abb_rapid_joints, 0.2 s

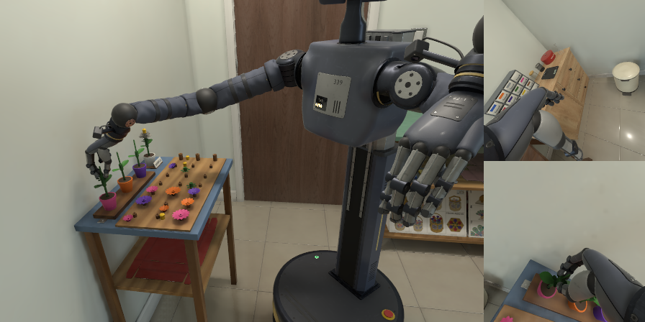R joints 67 33 -56 57 29 -76 68, 735 -377 148, 7 3 -100, 68 -73 3, 10, tips 14 35 124, 24 60 125, 6 61 125, -10 43 56, -22 42 51. L joints 18 74 23 117 78 -100 21, 423 441 360, 0 0 -100, -100 0 0, 96, tips 15 12 123, 21 -106 124, 4 -106 125, -13 -107 122, -28 -104 102. Torso joints 673. Base. Camera 803 624 588, -46 -78 -43, -85 53 -5
T_ROB_R: MoveAbsJ [67.2,33.0,-56.1,57.4,29.1,-76.4,67.8], vmax, fine, tool0;
T_ROB_R: g_MoveTo 10.3;
T_ROB_R: Set_thumb [14.3,35.2,124.1];
T_ROB_R: Set_index [24.1,60.5,124.7];
T_ROB_R: Set_middle [6.3,60.6,125.0];
T_ROB_R: Set_ring [-9.8,43.1,56.2];
T_ROB_R: Set_little [-21.8,41.8,51.3];
T_ROB_L: MoveAbsJ [17.6,74.1,23.3,117.4,78.0,-99.6,20.5], vmax, fine, tool0;
T_ROB_L: g_MoveTo 96.0;
T_ROB_L: Set_thumb [15.0,12.0,123.1];
T_ROB_L: Set_index [21.1,-105.7,124.2];
T_ROB_L: Set_middle [4.0,-106.2,125.3];
T_ROB_L: Set_ring [-12.6,-106.9,121.5];
T_ROB_L: Set_little [-28.2,-104.4,102.2];
Set_torso [673.4];
Set_base [0.0,0.0,0.0];

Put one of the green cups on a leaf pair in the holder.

T_ROB_R: g_MoveTo 15.1;
T_ROB_R: Set_thumb [14.3,32.0,124.2];
T_ROB_R: Set_index [24.2,62.2,124.8];
T_ROB_R: Set_middle [6.3,62.1,125.1];
T_ROB_R: Set_ring [-9.8,43.3,57.6];
T_ROB_R: Set_little [-21.1,40.9,52.1];
